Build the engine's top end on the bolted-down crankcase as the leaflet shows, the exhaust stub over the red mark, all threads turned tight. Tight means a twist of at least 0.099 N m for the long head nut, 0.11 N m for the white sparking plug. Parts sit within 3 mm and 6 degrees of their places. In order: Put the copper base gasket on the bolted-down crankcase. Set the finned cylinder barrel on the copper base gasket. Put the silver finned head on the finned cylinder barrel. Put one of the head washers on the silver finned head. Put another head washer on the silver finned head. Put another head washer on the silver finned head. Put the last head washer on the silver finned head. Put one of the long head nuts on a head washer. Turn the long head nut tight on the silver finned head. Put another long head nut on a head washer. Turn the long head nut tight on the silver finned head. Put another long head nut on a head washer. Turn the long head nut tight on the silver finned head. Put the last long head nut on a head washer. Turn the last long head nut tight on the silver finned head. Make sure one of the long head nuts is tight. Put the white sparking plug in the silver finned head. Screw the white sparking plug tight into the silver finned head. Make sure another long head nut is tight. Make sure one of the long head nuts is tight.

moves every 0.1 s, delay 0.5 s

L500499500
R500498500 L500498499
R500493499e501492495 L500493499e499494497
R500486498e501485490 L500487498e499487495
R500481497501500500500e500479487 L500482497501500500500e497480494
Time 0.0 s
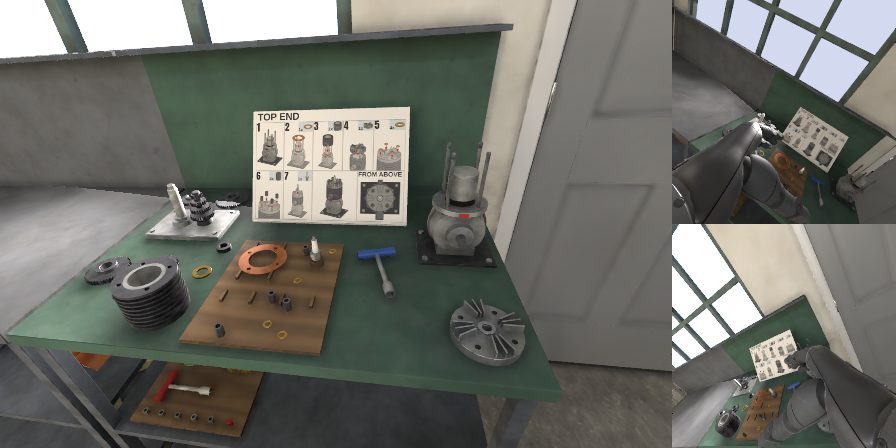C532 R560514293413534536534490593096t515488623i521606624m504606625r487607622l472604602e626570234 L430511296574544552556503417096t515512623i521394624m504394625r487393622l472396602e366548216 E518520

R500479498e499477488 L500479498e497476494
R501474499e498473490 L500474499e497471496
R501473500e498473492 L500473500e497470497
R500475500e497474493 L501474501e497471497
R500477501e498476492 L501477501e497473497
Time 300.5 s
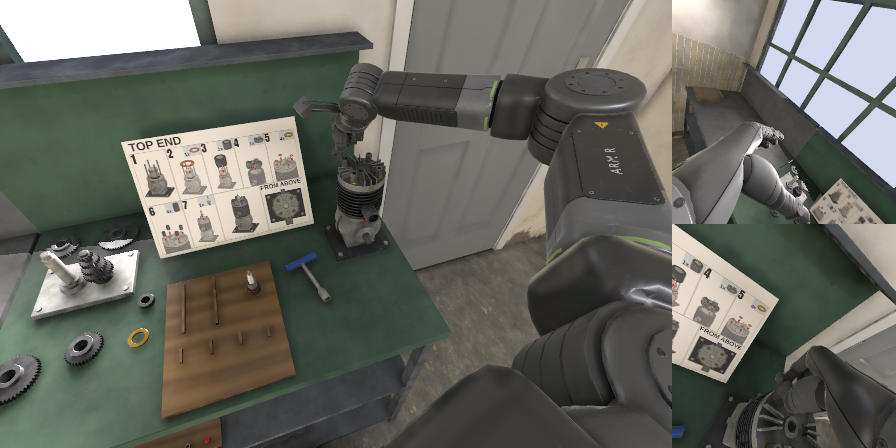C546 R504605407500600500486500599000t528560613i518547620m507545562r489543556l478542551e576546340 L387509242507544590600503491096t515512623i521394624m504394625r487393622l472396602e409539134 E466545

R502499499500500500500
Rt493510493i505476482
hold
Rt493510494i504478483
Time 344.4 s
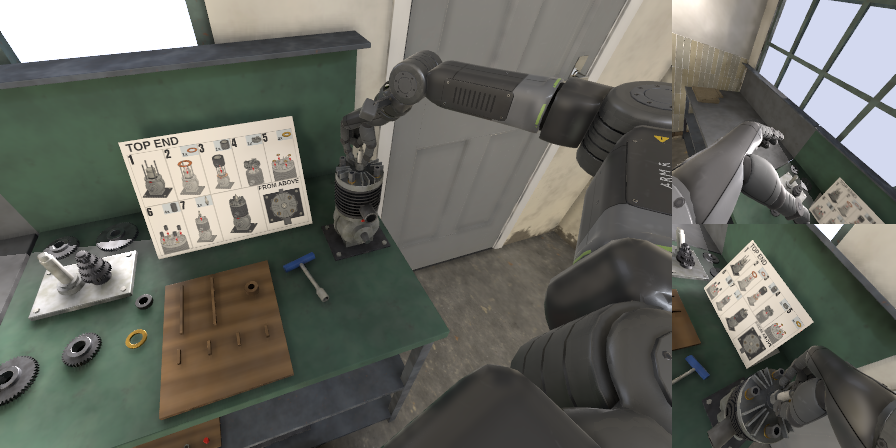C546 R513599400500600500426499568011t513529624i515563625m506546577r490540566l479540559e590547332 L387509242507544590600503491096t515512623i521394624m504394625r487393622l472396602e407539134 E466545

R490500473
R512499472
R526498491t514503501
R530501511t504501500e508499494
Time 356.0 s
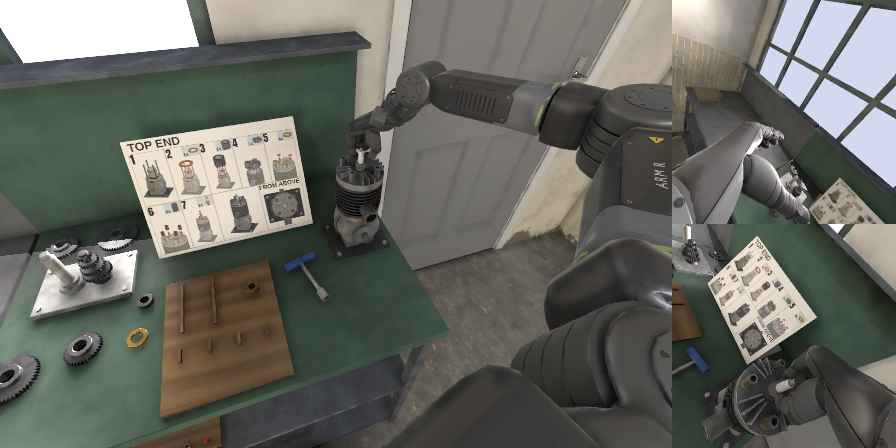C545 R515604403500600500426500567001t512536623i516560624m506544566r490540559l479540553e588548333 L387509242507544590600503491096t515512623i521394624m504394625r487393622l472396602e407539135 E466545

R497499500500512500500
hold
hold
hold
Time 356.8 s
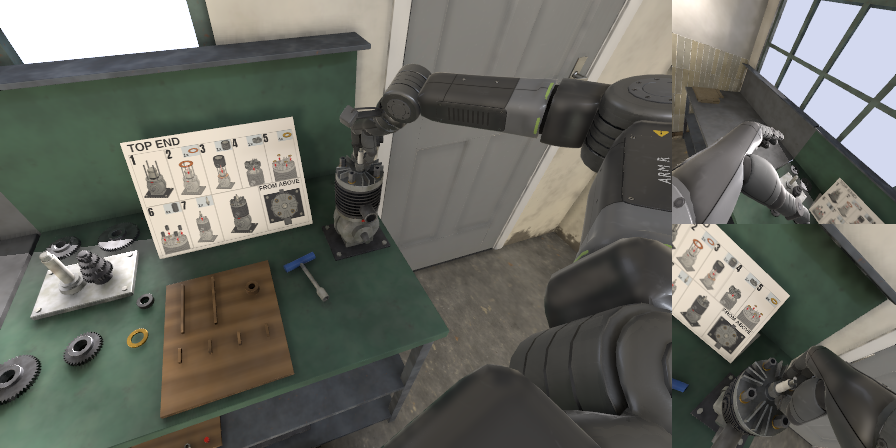C545 R516604403500600500457500590002t512536623i516559624m506545563r490542556l478541551e588545333 L387509242507544590600504491096t515512623i521394624m504394625r487393622l472396602e407539135 E466545

R496500501500514500500t512536480
R496500501500514500500
R496499501500514500500
R496499501500512500500
R496499502500507500500
hold
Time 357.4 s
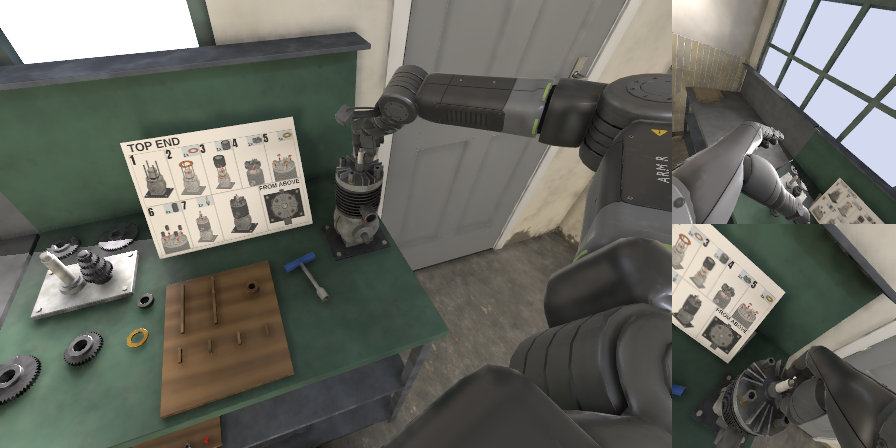C545 R516604403500600500463500593001t512536623i516559624m506545563r490543556l478541551e587545334 L387509242507544590600504491096t515512623i521394624m504394625r487393622l472396602e407539135 E466545

hold
R496499502500508501500
R496499502500514501500t513537479i507468482
R496499502501511500500
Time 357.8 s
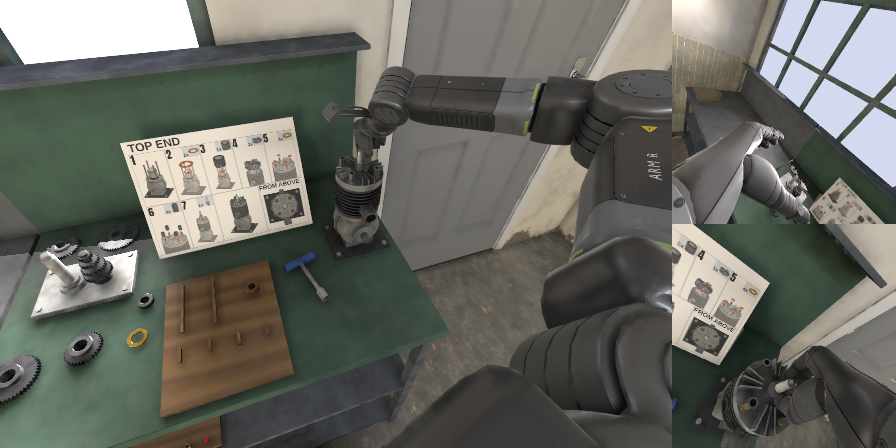C545 R516604403500600500484501599002t513535623i516559624m506545563r490543556l478541551e585544336 L387509242507544590600504491096t515512623i521394624m504394625r487393622l472396602e407539135 E466545

R495499502501505500500
hold
hold
R495499503500507500500e493495503
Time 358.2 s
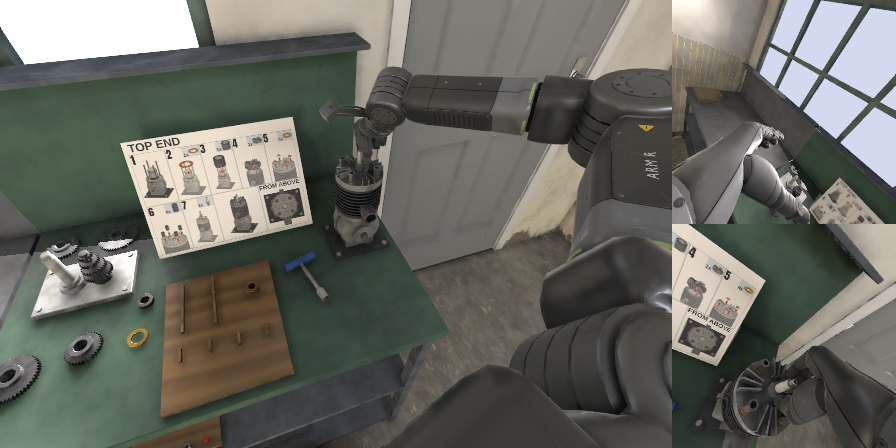C545 R516604403500600499490501599002t513535623i516559624m506545563r490543556l478541551e584544336 L387509242507543590600504491096t515512623i521394624m504394625r487393622l472396602e407539136 E466545

R495499503500514500500e489495505
R495499503501512500500e491496504
hold
hold
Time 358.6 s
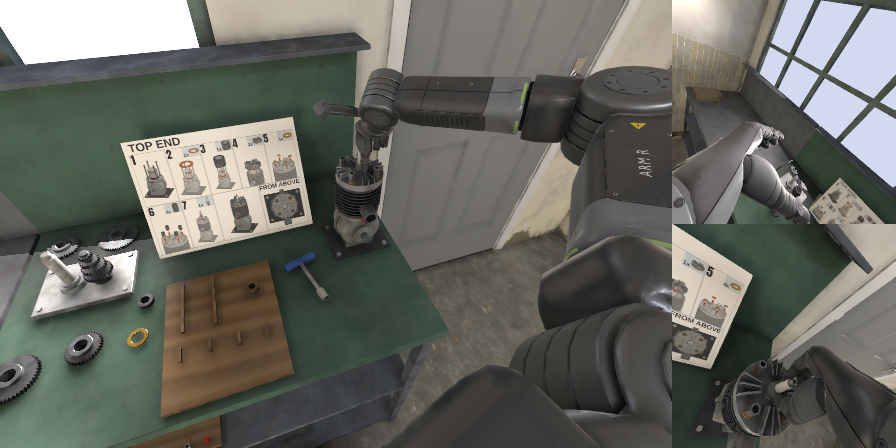C545 R516605403500600500500500600002t514535623i516559624m506545563r490543556l478541551e582544337 L387509242507543590600504491096t515512623i521394624m504394625r487393622l472396602e407539136 E466545

R496499503500500501500t514538478i507469483
hold
hold
R495499504
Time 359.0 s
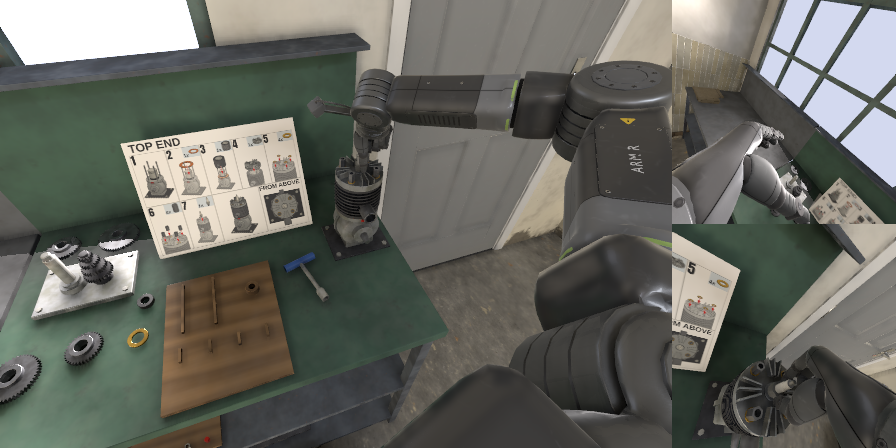C545 R516605403500600499513501599002t513534623i516558624m506545563r490543556l478541551e579543339 L387509242507543590600503491096t515512623i521394624m504394625r487393622l472396602e407539136 E466545

R494499504501504501500t511538479
R494499504501511501500
R494499504501513500500
R494499505501508500500
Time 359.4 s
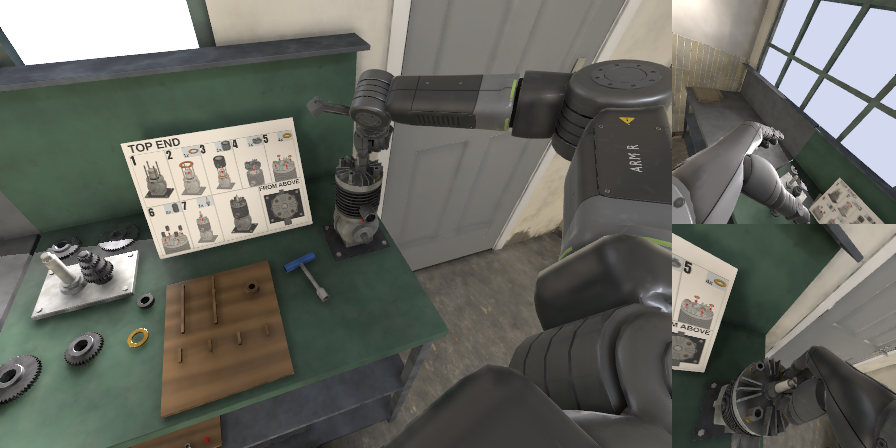C545 R516605403500600499514501599002t515534623i516558624m506545563r490543556l478541551e579543339 L387509242507543590600504491096t515512623i521394624m504394625r487393622l472396602e407539136 E466545

hold
R495499505
hold
hold
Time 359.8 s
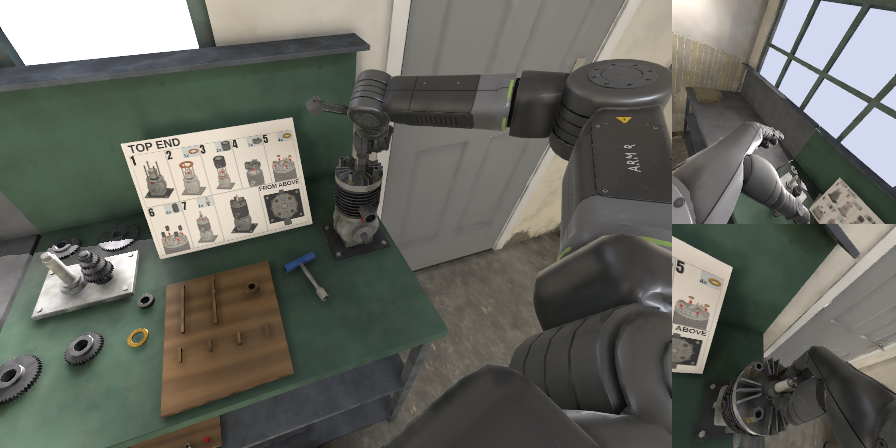C545 R516605403500600499521501598003t516534623i516558624m506545563r490543556l478541551e578543340 L386509242507543590600504491096t515512623i521394624m504394625r487393622l472396602e406539136 E466545

R494499504t506521492i503484493
R493498503500500501500t500501500i500499500
R492496501t500499500i500501500
R493494499t501498500i500503500
R494492499t503498500i500502500
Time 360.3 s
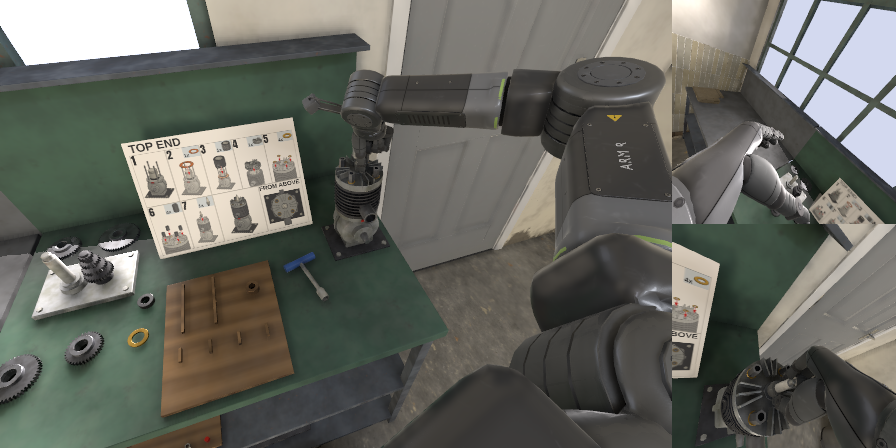C545 R516605403500600499528500596003t516534623i516558624m506545563r490543556l478541551e576543340 L386509242507543590600504491096t515512623i521394624m504394625r487393622l472396602e406539136 E466545

R496489499t502498500i500501500
R497486499t503493500i500506500m500499504r500498504l500500502
R498486499t502493500i500508500r500499504l500499503
R499492500t501495500i500507500m500499508r500498507l500498506
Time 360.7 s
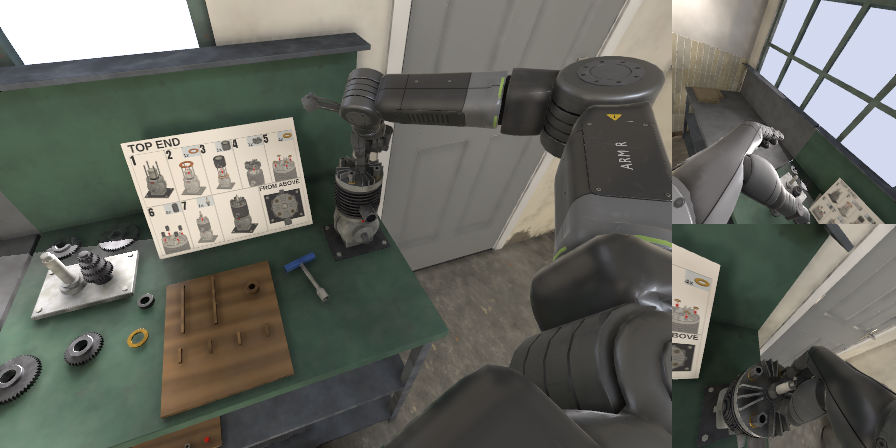C545 R515604402500600499528501596006t513532624i516561624m506545563r490543555l479541551e576543339 L386509242507544590600503491096t515512623i521394624m504394625r487393622l472396602e407539135 E466545

Rt500499501i500501501m500499507r500500504
Rm500500506r500500502l500500503
Rm500500502r500500502l500500502
Rt499501500m500501502
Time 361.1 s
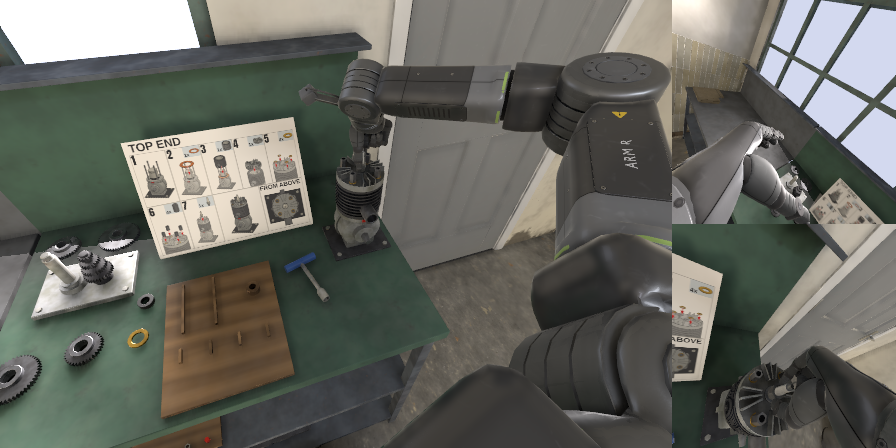C545 R515600402500600500528500596014t515526624i515567625m506544565r490541558l479541552e577542339 L387509242507544590600503491096t515512623i521394624m504394625r487393622l472396602e407539135 E466545

Rt500506500i500494500r500499503l501499502
Rt500506500
Rt500503500i500497500
Rt500510497i501489497m500500499r500500499l500501499
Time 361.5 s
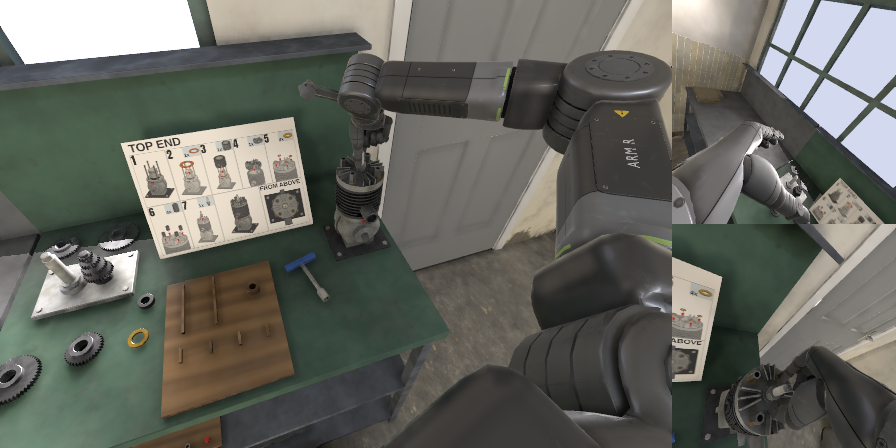C545 R515599402500600500528501596019t516523624i515571626m506543572r490541562l478539557e577541339 L387509242507544590600503491096t515512623i521394624m504394625r487393622l472396602e407539135 E466545

R494500498t500501500i500499500m499500500r500500501l500501500
R484501494500500499500m500500501r500500501e488495504
R490501489m500500501l500500501
R514500485
R529499496
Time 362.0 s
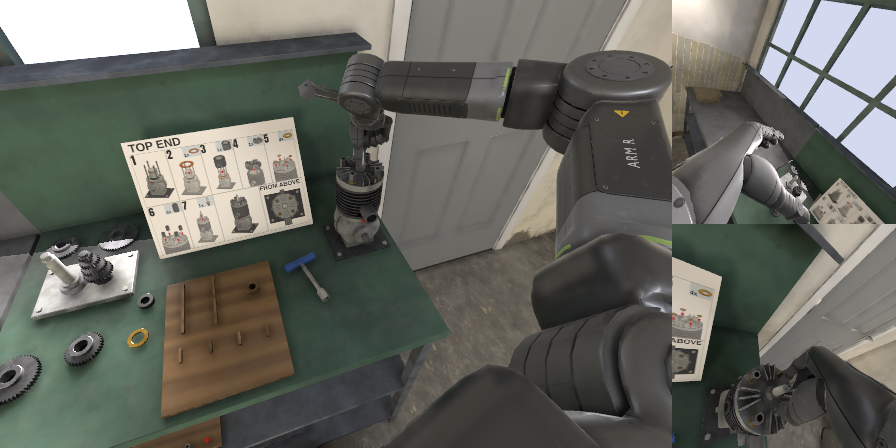C545 R515599402500600500528501596011t516528625i516565626m506544574r490540566l479539560e577541339 L387509242507544590600503491096t515512623i521394624m504394625r487393622l472396602e407539135 E466545

R532501515500501499500i498496499
R519501526i496495498
R490499524
R470499509i499499500e469493512
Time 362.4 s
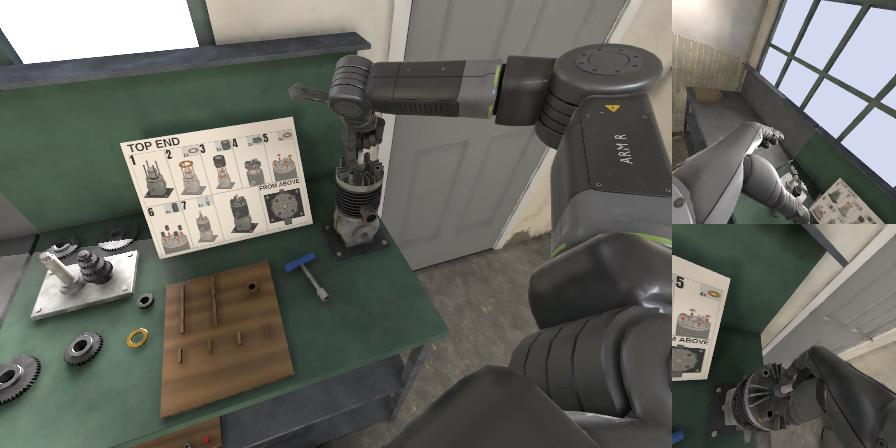C545 R511599399500600500527500596009t515530624i516564626m506544575r490540566l479539560e574540340 L387509242507544590600503491096t515512623i521394624m504394625r487393622l472396602e407539135 E466545

R470500486i500501500
R487499474t511505500
R516500475
R531499492t501501500
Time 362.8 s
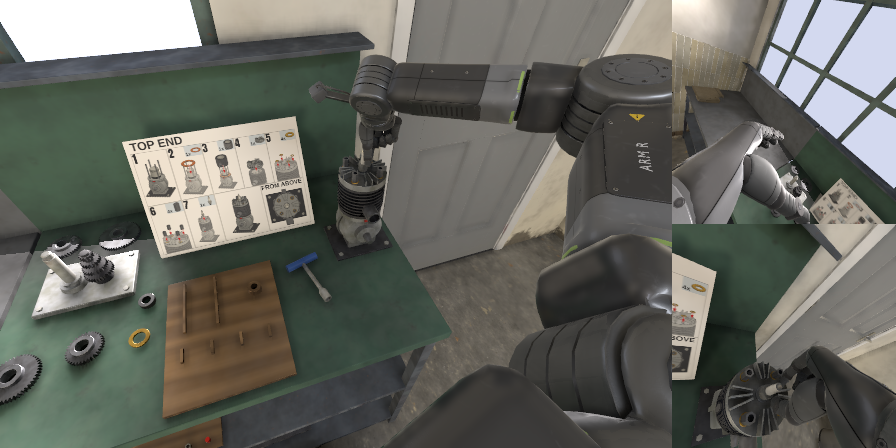C545 R519599403500600500527500596009t515530625i516564626m506544575r490540566l478539560e580541338 L387509242507544590600503491096t515512623i521394624m504394625r487393622l472396602e408539135 E466545

R532501515
R520501526t499499500i496496499
R492500524i498497500e473495511
R470498508i499499500
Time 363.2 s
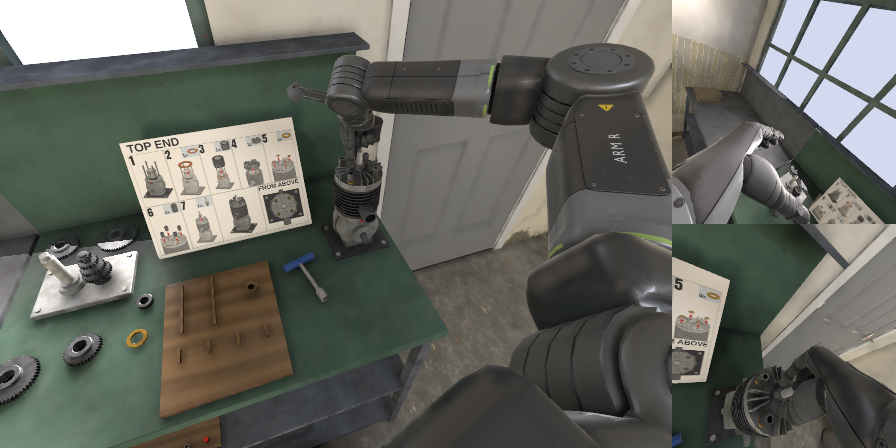C545 R510599400501600500527500596009t515529625i515563625m506544575r490540566l478539560e574540340 L387509242507544590600503491096t515512623i521394624m504394625r487393622l472396602e407539135 E466545

R470498486
R486499474t511504500
R516500475t506503500i500501500
R531499493t501501500
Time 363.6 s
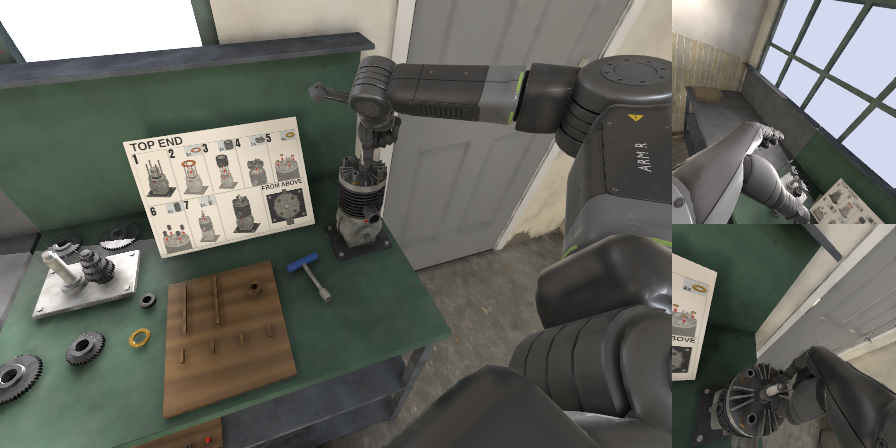C545 R519600403500600500527500596009t516530625i516564625m506544575r490540566l478539560e580542338 L387509242507544590600503491096t515512623i521394624m504394625r487393622l472396602e408539135 E466545

R533500515i499497499
R520501526e493498503
R492500524i497498499
R471499509i499499500
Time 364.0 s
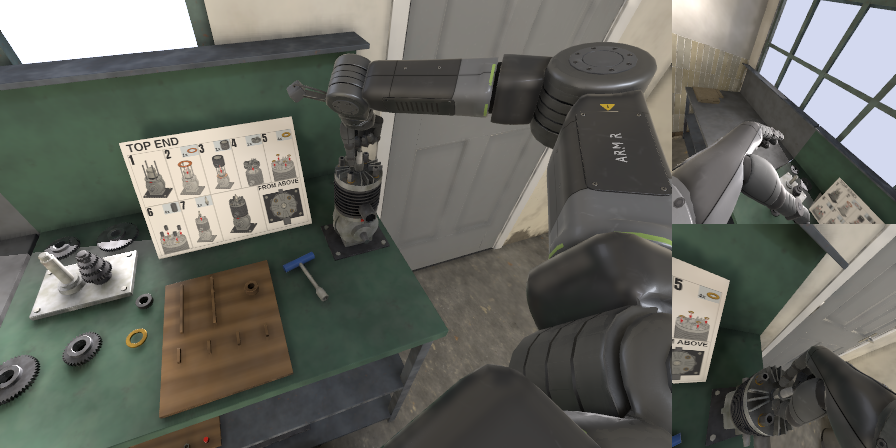C545 R510599400501600500527500596009t514529624i515563625m506544575r490540566l478539560e574540340 L387509242507544590600503491096t515512623i521394624m504394625r487393622l472396602e407539135 E466545

R470499486
R486499474t511504500
R515500475
R531499492t501500500
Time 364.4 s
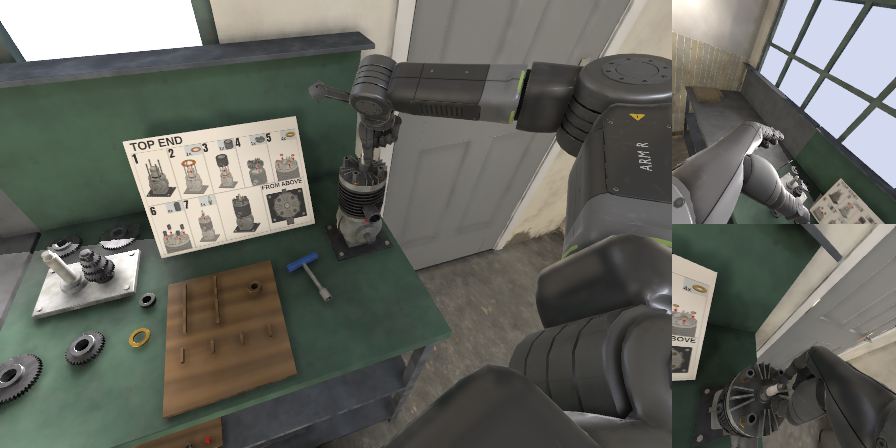C545 R519599403500600500527500596009t515530624i516564625m506544575r490540566l478539560e581541337 L387509242507544590600503491096t515512623i521394624m504394625r487393622l472396602e408539135 E466545

R533500515i499497499e513500494
R520501526
R491500524t499500500i498497499
R470500508i499499500
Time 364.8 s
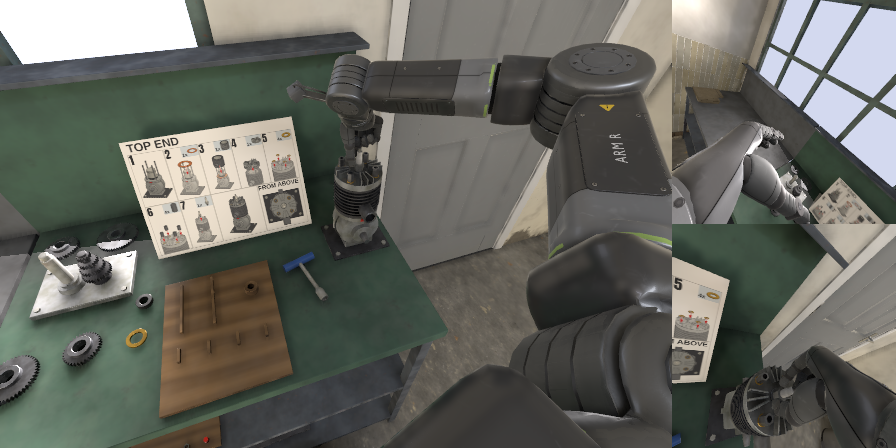C545 R510599400501600500527500596009t514530624i515563625m506544575r490540566l478539560e574540340 L387509242507544590600503491096t515512623i521394624m504394625r487393622l472396602e407539135 E466545

R470499486
R486499474t512503501
R515499475t508502500
R531499492t502500500e530503487
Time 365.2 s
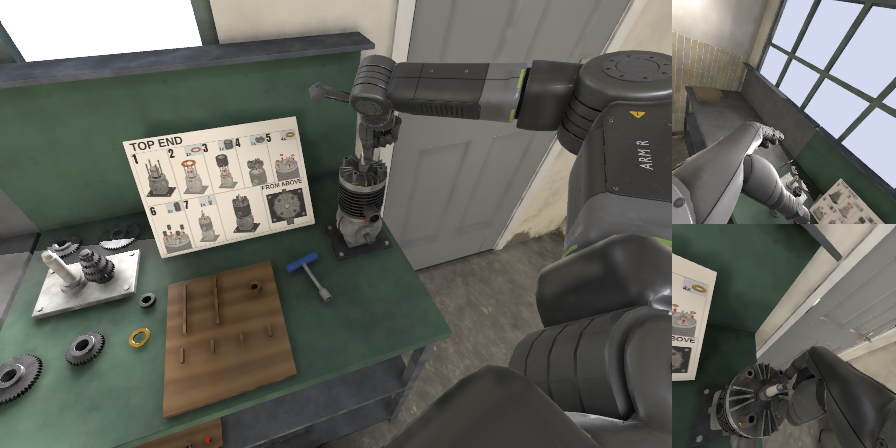C545 R520599403500600500527500596009t516530624i516564625m506544575r490540566l478539560e580540337 L387509242507544590600503491096t515512623i521394624m504394625r487393622l472396602e408539135 E466545

R532501515t499500500i499497499e515501493
R520501526i498496499e493498503
R498501525t499500500i497501499
R473499508i499500500
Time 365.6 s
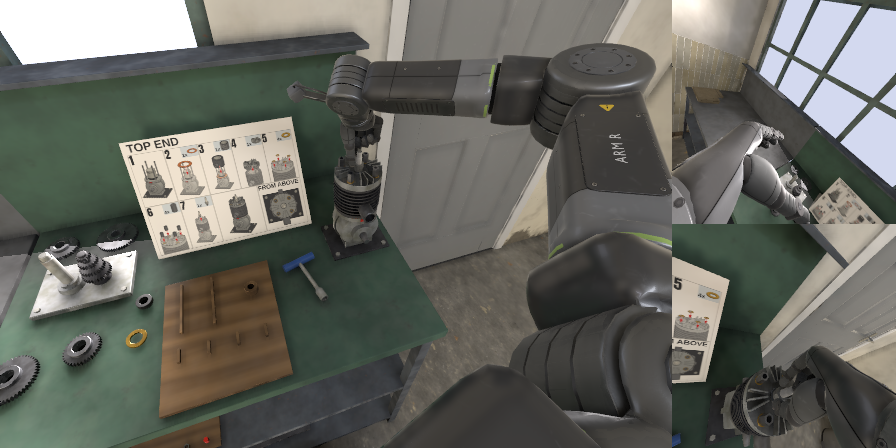C545 R510599402500600500527500596009t512529624i515563625m506544575r490540566l478539560e573540340 L387509242506544590600504491096t515512623i521394624m504394625r487393622l472396602e406539135 E466545

R471499486i499501500
R487499475t510505500
R515500476
R531500492t501501500
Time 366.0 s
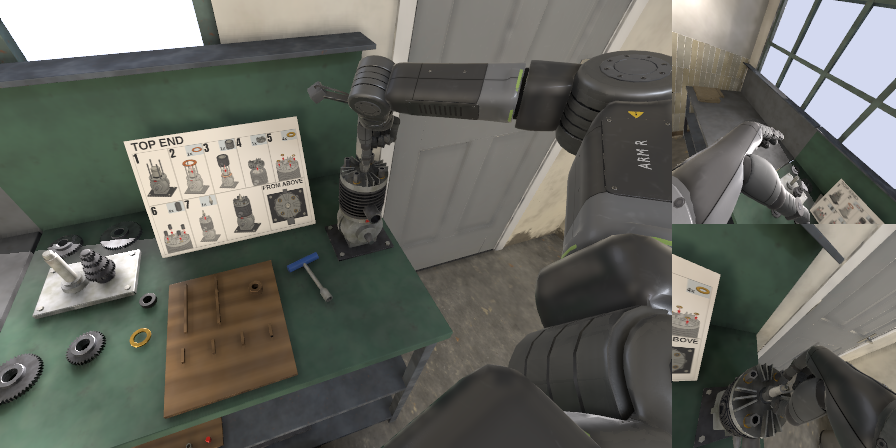C545 R519600403501600500527500596009t515530624i516563625m506544575r490540566l478539560e581540338 L387509242507544590600503491096t515512623i521394624m504394625r487393622l472396602e409539135 E466545

R532501514e513501494
R520501526t499499500i497496499
R498500525
R473499508i499500500
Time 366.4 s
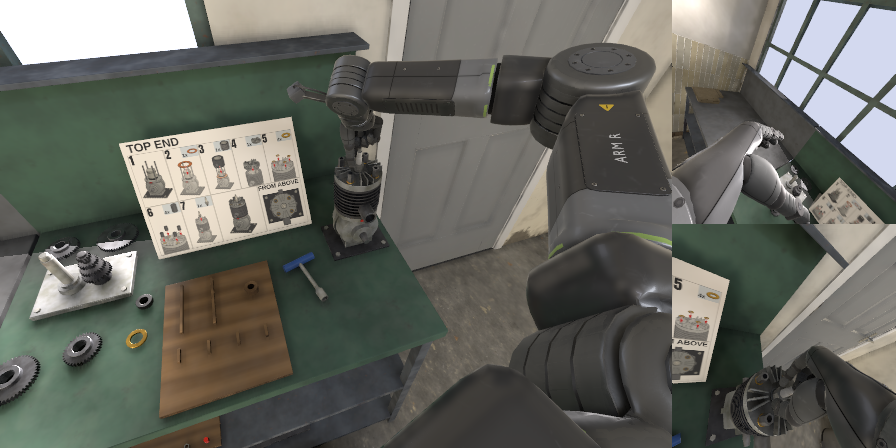C545 R510599400500600500527500596009t515530624i515563625m506544575r490540566l478539560e574540340 L387509242507544590600503491096t515512623i521394624m504394625r487393622l472396602e407539135 E466545

R471500486t504505499
R487500475t510506500
R516500476t504503500e526500489
R531499492t500501500e529500487
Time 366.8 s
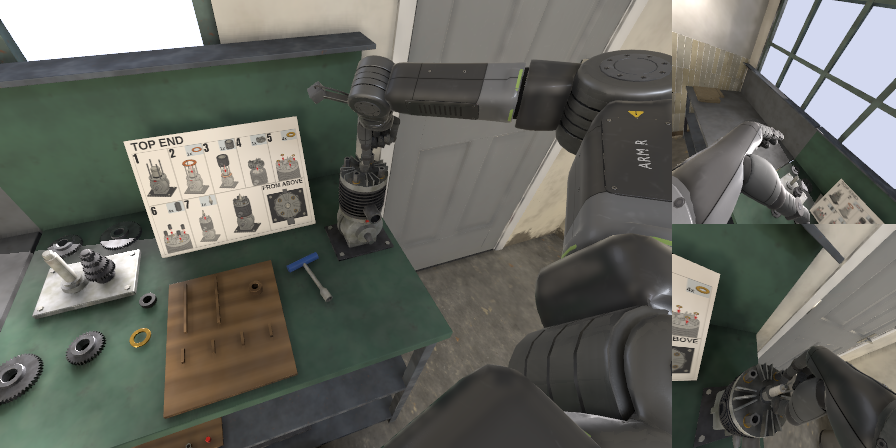C545 R519599403501600500527500596009t515530624i516563625m506544575r490540566l478539560e581540338 L387509242507544590600503491096t515512623i521394624m504394625r487393622l472396602e409539135 E466545

R533500514t499499500i499497499
R520501526i498497499
R497501525i497500500
R472500508i499500500
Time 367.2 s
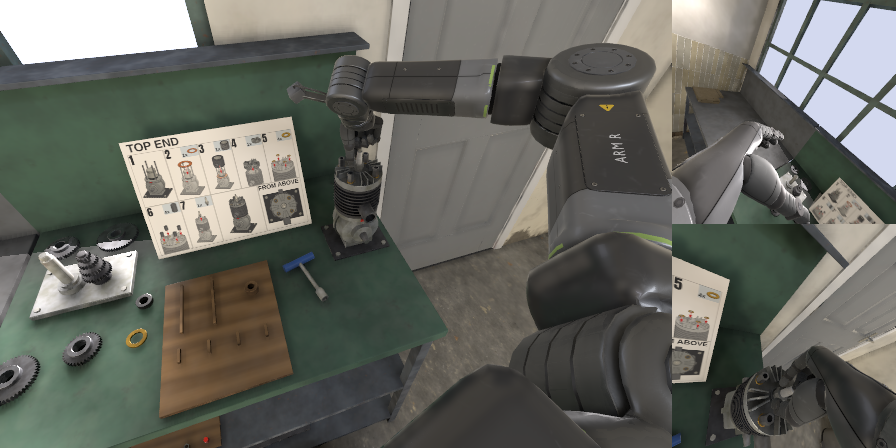C545 R510599400501600500527500596009t515530624i515563625m506544575r490540566l478539560e574540340 L387509242507544590600503491096t515512623i521394624m504394625r487393622l472396602e407539135 E466545

R471499486t504504500
R487499475t510506500
R516500476t504503500e526499489
R529500483t501501500
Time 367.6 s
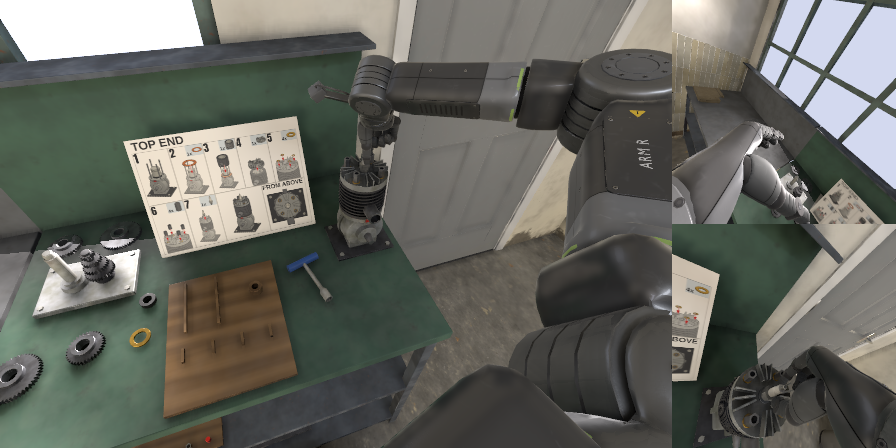C545 R520599403501600500527500596009t515530624i516563625m506544575r490540566l478539560e581540337 L387509242507544590600503491096t515512623i521394624m504394625r487393622l472396602e409539135 E466545

R525501491t499499500
R521502495i497494499
Ri496492498
Ri496490498
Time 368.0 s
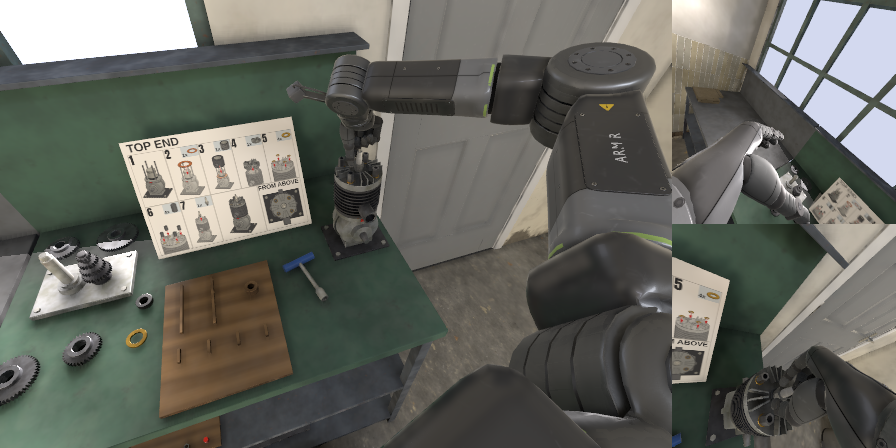C545 R510599400501600500527500596009t515530624i515563625m506544575r490540566l478539560e574540340 L387509242507544590600503491096t515512623i521394624m504394625r487393622l472396602e407539135 E466545

R519503500i494488497
R523503513i494486496
R525503526i494485496
R511502529
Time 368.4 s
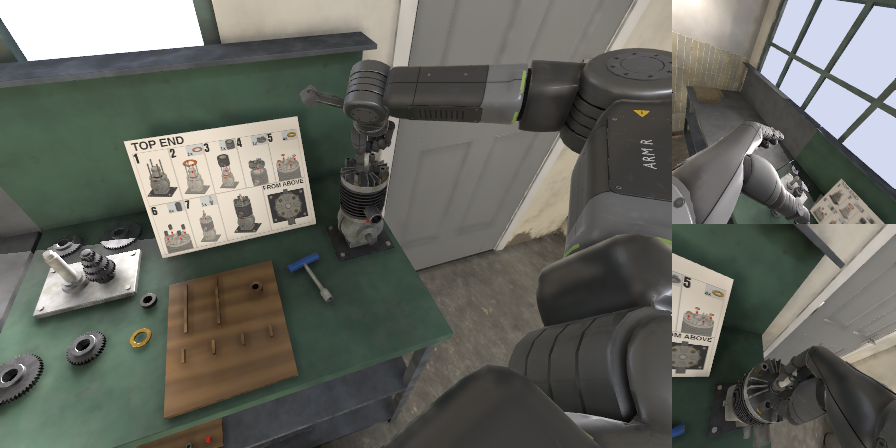C546 R516599396499600501524499597012t515530624i520570627m506544575r490540566l478539560e583540336 L387510242507544590600503491096t515512623i521394624m504394625r487393622l472396602e410539134 E466545

R487501519i496496498
R471499496i498505501
R476499478t506503500i499507502
R498498473t512501501e516497493
